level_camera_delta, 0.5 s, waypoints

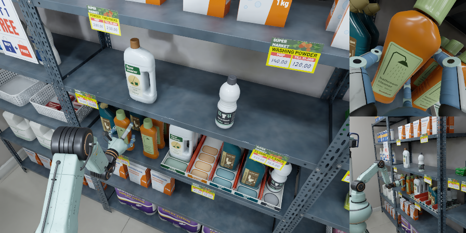R -237 912 864, 31 -1 95, 95 2 -31, 91, tips 0 -62 147, 43 24 148, -44 24 147. Base. Camera 1071, 0 69 72, 100 0 0

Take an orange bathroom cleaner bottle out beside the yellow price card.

R489520519500499500485t500521500i490484497m512485497
